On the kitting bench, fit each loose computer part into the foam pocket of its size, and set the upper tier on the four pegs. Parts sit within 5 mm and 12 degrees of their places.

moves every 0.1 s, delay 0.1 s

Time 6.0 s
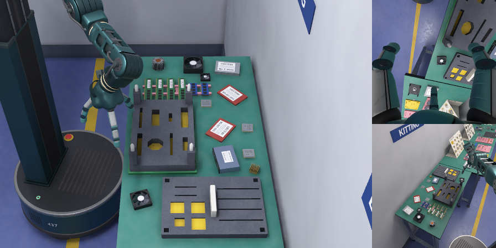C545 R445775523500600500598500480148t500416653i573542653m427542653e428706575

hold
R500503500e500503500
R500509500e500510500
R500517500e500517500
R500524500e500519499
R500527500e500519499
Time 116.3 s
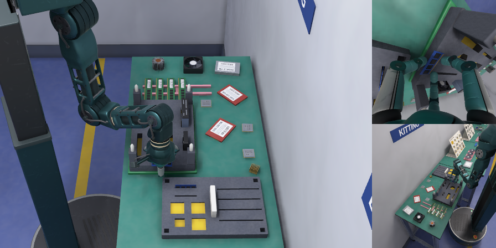C545 R482823529500593537499463593035t500474653i522513653m478513653e428787553

R500496506484500500500
R500497507484500500500
R500498507485500500500
R500499508485500500500
R500498507485500500500t500503500i498499500m502499500
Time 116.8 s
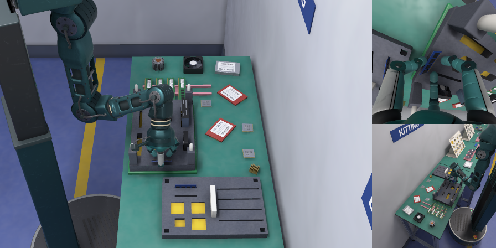C545 R482822532500600508499492600035t500474653i522513653m478513653e422787555

R500497505490500500500t500509500i493496500m507496500
R500497502t500502499i498499499m502499499
R500497500t500505498i493496497m507496497
R500496499t500504500i497498500m504498500
Rt500504501m503498501
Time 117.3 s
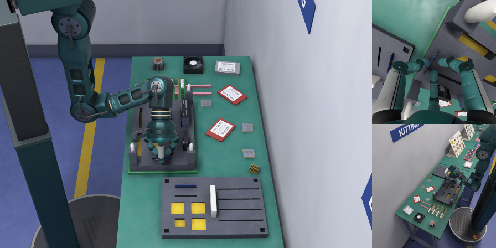C545 R482820533500600499499501600020t500482652i516509651m485509651e421787555

Rt500503500i498499501m502499501
hold
Rt500505498i494496497m506496497
Rt500504500i497498500m504498500
Rt500503501i497498501
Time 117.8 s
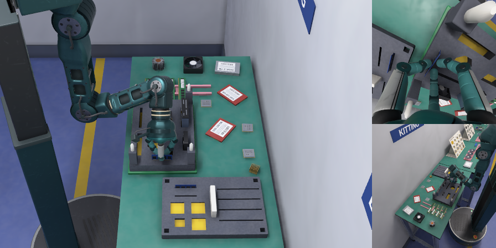C545 R482820533500600499499501600011t500486651i512507651m488507651e421787555

Rt500502501m502499501
Rt500498500i497498500m503498500
Rt500498500i495497500m502499500
Rm499500500
Ri495497500
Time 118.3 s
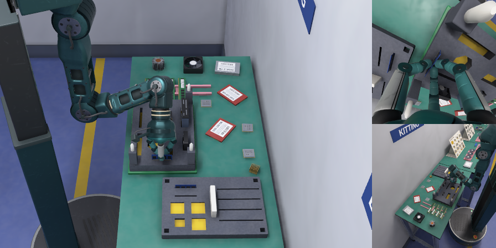C545 R482820533500600499499501600006t500486653i508504653m491505652e421787555

Rt500502499i497498498m503498499
Rt500506497i494496495m508495496
Rt500510495i490494492m512493493
Ri489494493m512493493
R500499500
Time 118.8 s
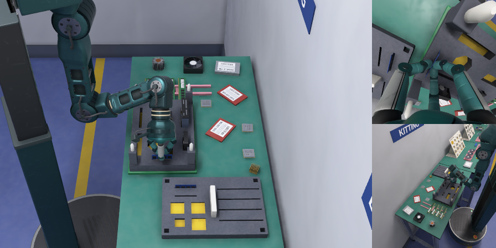C545 R482820533500600499499501600001t500488651i505503651m493504651e421787555

R500496500
R503492496
R509487486
R516487475
R522493466
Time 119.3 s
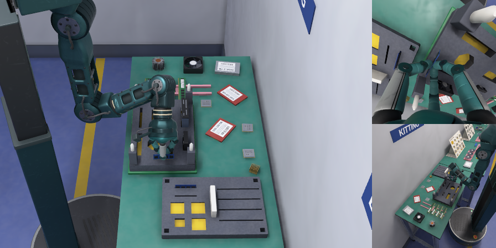C545 R486815527500600500499500600001t500488651i505503651m493504651e427787554

R525498461500499500500
R525499461
R524501461
R524504463
R519509470
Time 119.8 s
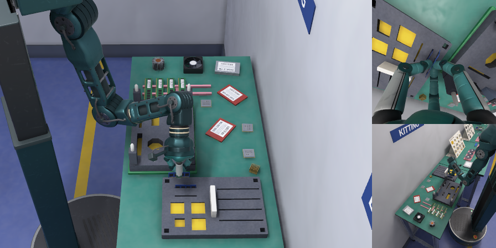C545 R499815507499600500498500600001t500488651i505503651m493504651e443784547

R511515483
R504516494
R501509499
hold
R500500501
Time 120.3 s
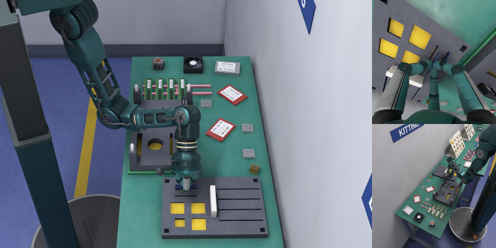C545 R502821502500600500498500600001t500488651i505503651m493504651e445784545

hold
R500500500497500499500
R499500500493502499500
R498500500492502499500
R499502499495501500500
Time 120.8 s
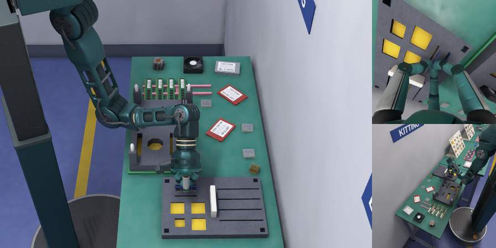C545 R502821502501600492500508600001t500488651i505503651m493504651e443785547

R500504498
R500505497
R500505498
R500505499
R500505500
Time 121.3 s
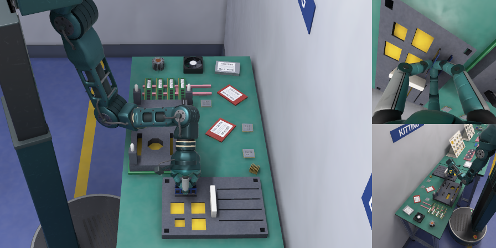C545 R502823500501600491500509600001t500488651i505503651m493504651e442785547

R500505500
R500505500
R500504500
R500503501
R500504501
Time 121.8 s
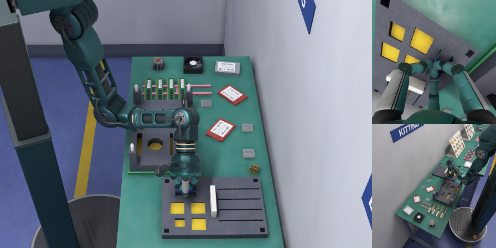C545 R502826501501600491501509600001t500488651i505503651m493504651e442785548

R500504501
R500502500
R500501499
hold
R500500499
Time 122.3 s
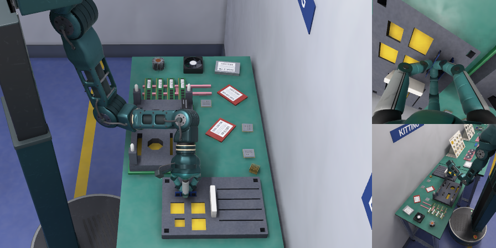C545 R502827500501600491500509600001t500488651i505503651m493504651e442785548

R500500499
R500501499
R500503500
R500504501
R500504501
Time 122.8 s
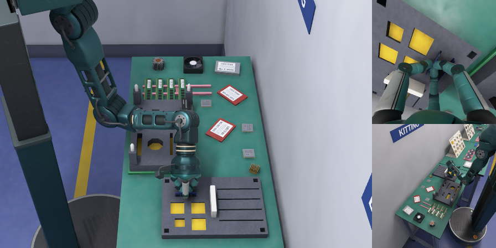C545 R502828500501600490501509600001t500488651i505503651m493504651e442785548

hold
hold
R500500500
hold
hold
hold
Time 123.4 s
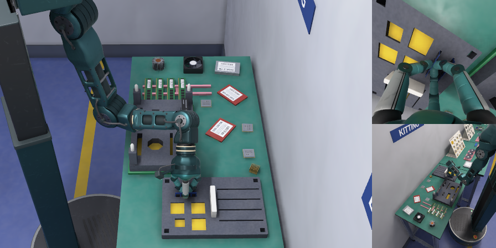C545 R502828500501600491501509600001t500488651i505503651m493504651e442785548

R500500500
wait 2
Ri490494493
Rm510494493
Rt500505498i495497497m505497497
Rt500501500i501500500m499500500
Rt500499500i502501500m498501500
Rt500498500i503502500m497502500
Rt500498500
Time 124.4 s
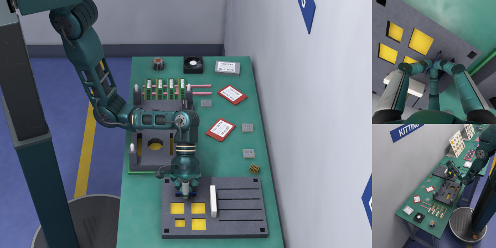C545 R502828500501600491501509600004t500486652i507504652m492505651e442785548

Rt500497500i503502500m497502500
Rt500494500i508505501m493504501
Rt500495500
Rt500498501i506504501m495503501
hold
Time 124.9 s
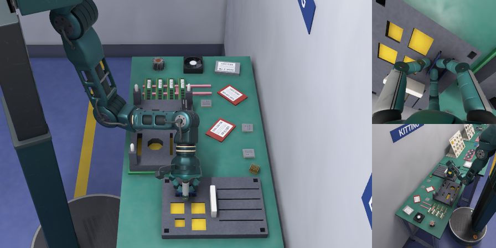C545 R502828500501600491500509600020t500480652i515509652m485509652e442785548

R500499500t500501500
R500498500
R500488502t500495500i504502500m496502500
R500467505t500489500i509505500m491505500
R499453512i509505500m491505500
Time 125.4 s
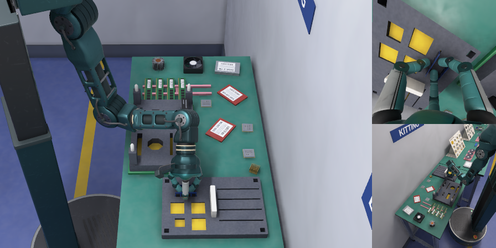C545 R502826501501600491500509600023t500480652i517510653m483510652e442785548

R499451522
R499457532500500500500
R498466541499499499500t500499500
R498475549496496497500
R497483553493492494500
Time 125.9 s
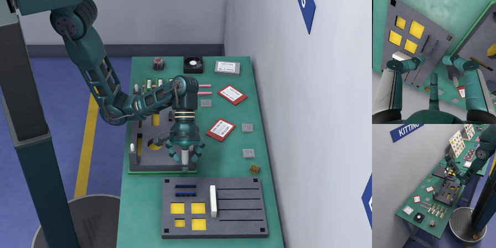C545 R501801517503599488499512599043t500470652i526515653m474515652e445784552

R496489554492489493500
R496494551495486495500
R498497548498483498500
R499499545499481500500
R499500545500481501500
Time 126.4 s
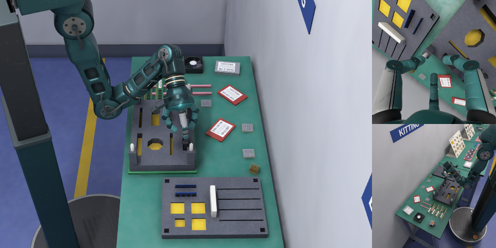C545 R500796544516597481476523594044t500470652i526515653m474515652e436786559

R498501545501481502500
R498500546501480502500
R498500546501480502500
R498500547502481502500
R498500547502481503500
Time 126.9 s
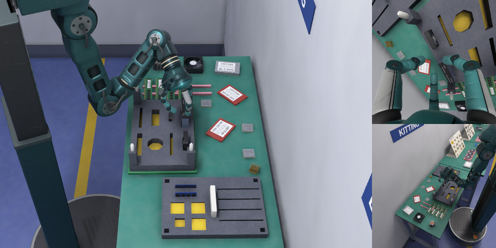C545 R499796569519597487444522580044t500470652i526515653m474515652e435786563

R498500547502481504500
R499500548503481505500
R499501549503482506500
R499503550502482507500
R499505550502483509500
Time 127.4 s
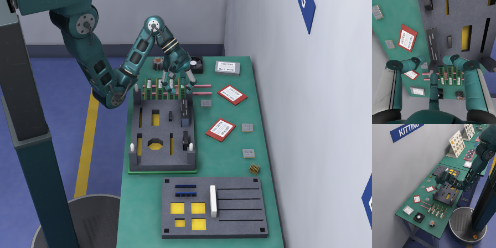C545 R498797592514599495420514559044t500470652i526515653m474515652e439784570

R500508548502485511500
R500513546501485511500
R499519544500484509500
R499525539501483505500
R499531533503482503500
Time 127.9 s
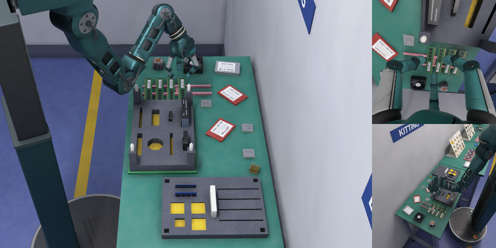C545 R497804620496600497404497529044t500470652i526515653m474515652e446779583

R499535525503482501500
R499539516503482500500
R500537509503485500500
R500530503502491500500
R501519500502496500500
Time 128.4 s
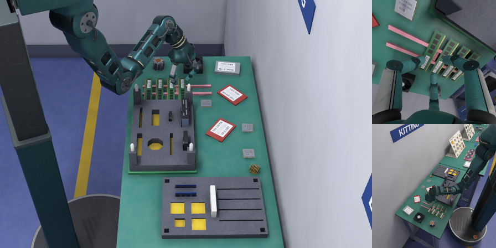C545 R496821630494600499400494500044t500470652i526515653m474515652e443781581

R500509499
hold
R500500500
hold
R501504500
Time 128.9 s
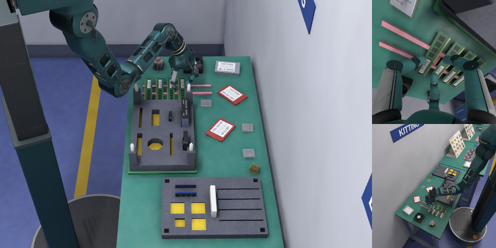C545 R496826631494600500400494496044t500470652i526515653m474515652e442781579

R502513500500501499500
R502517500
R501512500
R500506500
hold
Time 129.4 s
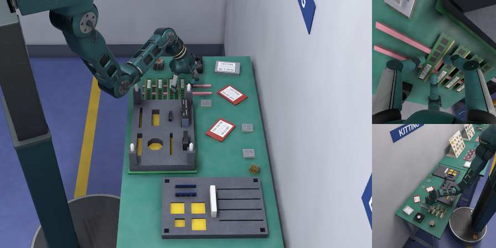C545 R497832631494600500400494497044t500470652i526515652m474515652e442782579

hold
Rt500502500i499499500m502499500
R500502500t500505500i496498500m504498500
hold
Rt500505500m504497500
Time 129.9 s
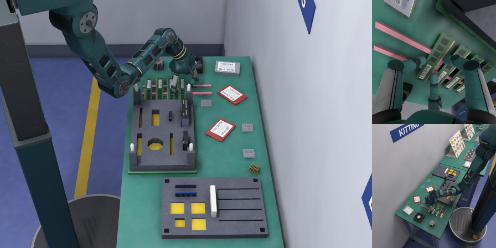C545 R497832631495600500400495497040t500474652i526515653m475514653e442782579

Ri495497500m505497500
Rt500500501
Rt500499500
Rt500502499i496498498m504498498
Rt500506498i493496497m506496497
R500502500
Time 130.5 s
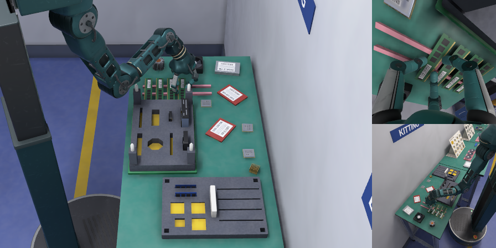C545 R497832631495600500400495497035t500475652i524514653m479512653e442782579

R500500500
R501499500
R501498500m504498499
R501494500
R500490500
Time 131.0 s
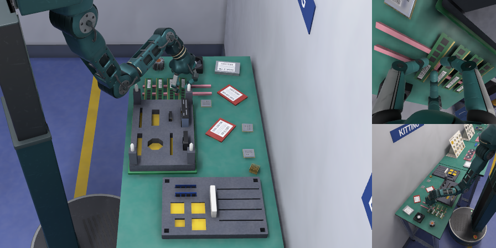C545 R497831631495600500400495497027t500478652i520511651m482510651e442782579

R499486500
R499484500
R500489500
hold
hold
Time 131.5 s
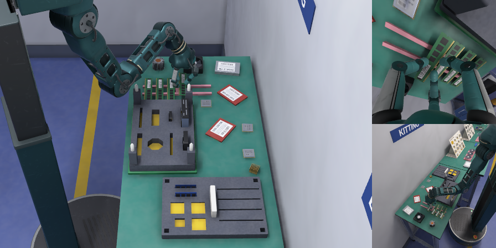C545 R497825631495600500400495497027t500478652i519511651m482510651e443781579

hold
R518485501503503495500
R536471501507505489500
R543465498509506487500
R542465495509506487500
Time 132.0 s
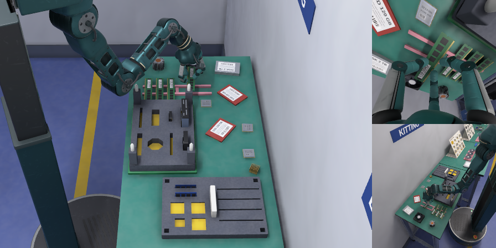C545 R509815631507599509400507503027t500478652i519511651m482510651e446780580

R540464492508506487500
R538464489507507487500
R536463485506507487500
R534462481506508487500
R532463477506508488500
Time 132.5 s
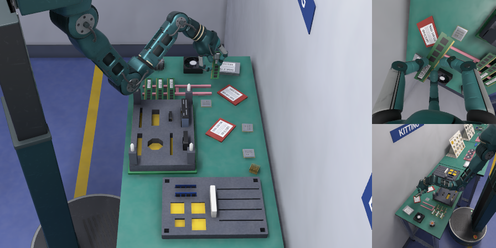C545 R530795625532593519406529518027t500478652i519511651m482510651e452779579

R530465472505509488500
R526466467504510488500
R522468463503510489500
R518472458502511491500
R513476454502513492500
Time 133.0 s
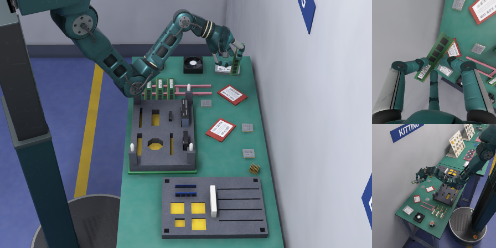C545 R545777606553583518419545537027t500478652i519511651m482510651e456778575

R506481450502514494500
R500487448501514496500
R494494447501515498500
R489500448501515500500
R483505449501515502500
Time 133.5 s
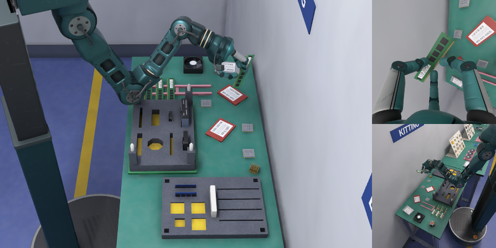C545 R544771577562579505435548558027t500478652i519511651m482510651e454780567

R478508451501515504500
R473512454501515506500
R470515458501515507500
R467516462502515507500
R464517464502515508500
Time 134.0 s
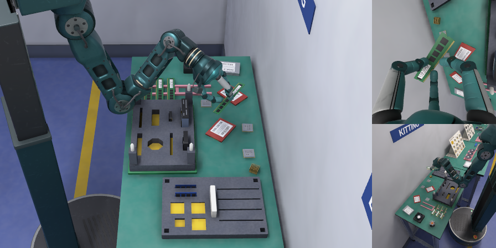C545 R529777553553584491449540576027t500478652i519511651m482510651e446784560

R461518467503515509500
R459518471503515509500
R457518474503515509500
R454518477504515510500
R453517481505515510500
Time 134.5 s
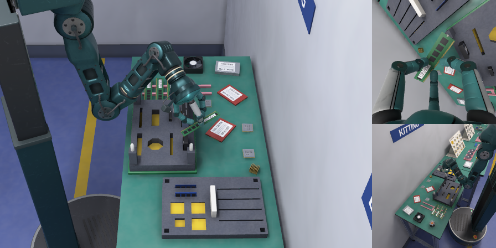C545 R506787537535592485467527590027t500478652i519511651m482510651e434786556

R452517484505515510500
R455519487506514511500
R461522490508514511500
R474529494510512511500
R488535497511509511500
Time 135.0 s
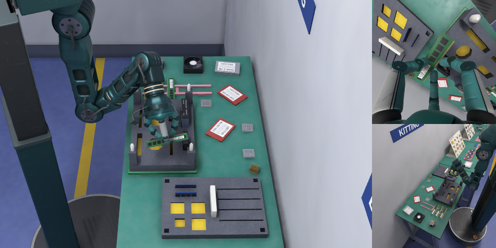C545 R483799531514599492488509599027t500478652i519511651m482510651e423787555

R497536498510507510500
R500533499508506508500
R500529500505504505500
R500525500503503503500
R500522500
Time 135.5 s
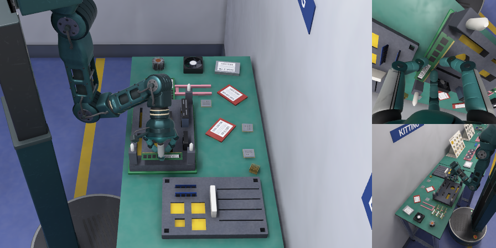C545 R482817530501600505498495600027t500478652i519511651m482510651e423787555

R500519500
R500514500500500500500
R500509500
R500504500t500500499i501500500m499500499
Rt500495500i505503501m494503501
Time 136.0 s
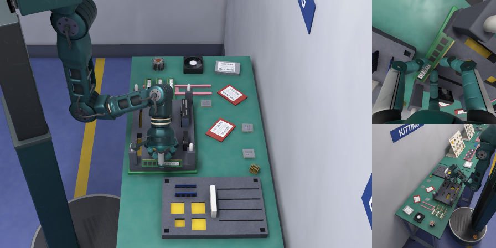C545 R482823530500600505498495600027t500478652i519511651m482510651e421787555

R500501500t500491501i508504502m491505502
Rt500491501i508505501
Rt500492501i505503501m495503501
Rt500497500m496502500
Rt500499500m496502500
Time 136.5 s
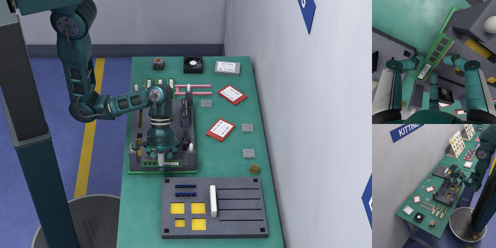C545 R482823530500600505498495600046t500467653i527516652m475515652e420787555

Rt500501500
Rm499500500
Rt500501500
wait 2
R500494499505500500500t500505500i496498500m504498500
R500489497510500500500
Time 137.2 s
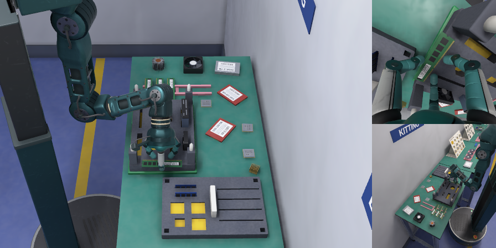C545 R482823530500600508498492600045t500469653i527516652m473516652e421787555

R500491495513500500500t500505500i496497500m504498500
R500495493515501500500t500502499i498499499m502499499
R500498492516501500500t500505498i494496498m507496498
R500500492516500500500t500501500i499499500m501499500
R500502493516500500500t500504500i495497499m504497499
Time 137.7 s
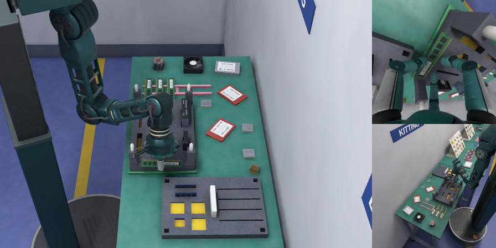C545 R482820528500593536499464593031t500476651i520512651m479512651e429787552

R500504493516500499500t500498501i502501501m498501501
R500508495514501500500
R499511497512501501500m498501501
R500510500
R500507503502500500500
